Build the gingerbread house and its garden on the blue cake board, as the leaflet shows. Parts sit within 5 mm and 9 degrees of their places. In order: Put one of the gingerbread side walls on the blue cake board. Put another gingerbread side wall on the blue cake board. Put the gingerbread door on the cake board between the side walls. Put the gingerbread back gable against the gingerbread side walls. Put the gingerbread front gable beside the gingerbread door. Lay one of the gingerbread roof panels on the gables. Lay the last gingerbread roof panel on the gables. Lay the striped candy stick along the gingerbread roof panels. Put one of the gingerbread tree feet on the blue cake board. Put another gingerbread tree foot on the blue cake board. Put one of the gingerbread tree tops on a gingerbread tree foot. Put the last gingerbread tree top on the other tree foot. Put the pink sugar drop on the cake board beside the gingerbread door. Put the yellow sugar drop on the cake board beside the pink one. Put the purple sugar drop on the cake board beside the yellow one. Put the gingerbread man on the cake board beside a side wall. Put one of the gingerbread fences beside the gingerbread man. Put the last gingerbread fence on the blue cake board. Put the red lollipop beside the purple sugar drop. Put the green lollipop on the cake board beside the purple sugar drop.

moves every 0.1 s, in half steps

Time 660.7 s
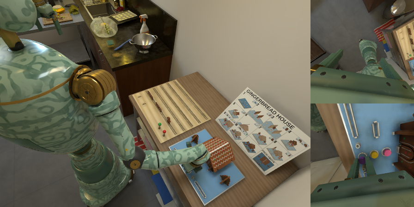C551 R555729319500600499588500547019e484662311 L367610456500600500596500472110e297562436

hold
hold
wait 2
R500508500502502500500
R502514500
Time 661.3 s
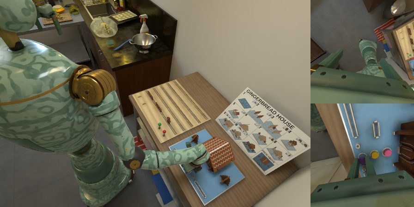C551 R555729319500600499588500547019e484662311 L367610456500600500596500472110e297562436

R502516502
R500514502
R500512500
hold
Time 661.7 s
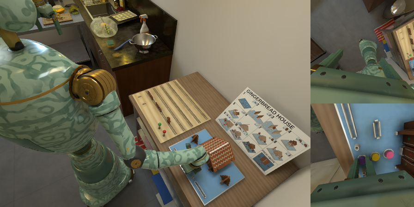C551 R555733319500600499588500547019e485662312 L367610456500600500596500472110e297562436

R500502500
hold
hold
R500502500500500500508
hold
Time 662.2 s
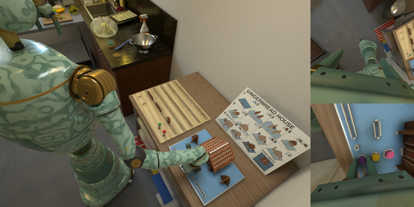C551 R555733319500600499588500547027e485662312 L367610456500600500596500472110e297562436

hold
hold
R500488500
R500466500
